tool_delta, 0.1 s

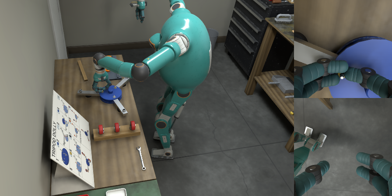R -2 977 2021, 0 100 0, -35 0 94, 40, tips 0 -29 145, 12 28 146, -12 28 146. L -223 1148 1364, 1 100 0, 93 -1 37, 0, tips 0 10 130, 12 -2 128, -12 -12 132. Base. Camera 1187, 3 66 75, 100 -5 0

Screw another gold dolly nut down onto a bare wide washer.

R500500500500500500499t500500500i500500500m500501500 L501497501500500475500t500501500i500499500m500499500
